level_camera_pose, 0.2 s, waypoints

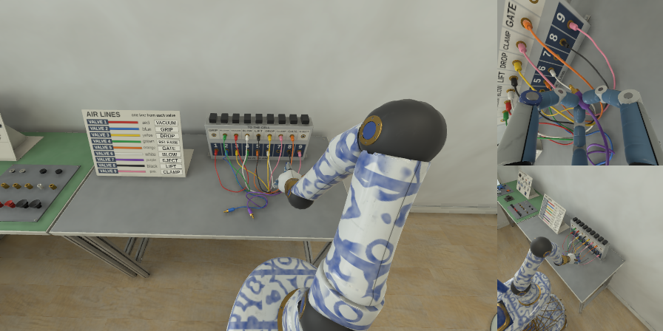R 150 638 518, 1 61 79, -2 79 -61, 9, tips 0 -11 129, 13 6 133, -11 6 132. Base. Head 0 48. Camera 1594, 0 74 67, 100 0 0
R537660379501561579498579439009t500500500i500500500m500500500 B500500500 E500500

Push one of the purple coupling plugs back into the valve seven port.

R537661383497563578493578437000t500499502i482497486m515496488
